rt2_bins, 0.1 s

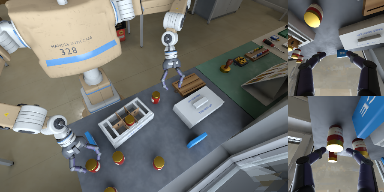R 550 -177 84, 55 15 -82, -26 96 0, 53, tips 0 -35 146, 0 35 147. L 437 332 177, 55 -15 -82, 27 96 0, 55, tips 0 36 146, 0 -35 146. Base. Camera 750 -44 741, -49 31 -82, 51 86 2

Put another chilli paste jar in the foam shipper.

0 128 128 127 128 127 127 190 128 130 128 128 126 128 128 128 128 128 128 128 145 128 128 128 128 128 128 128 128 128
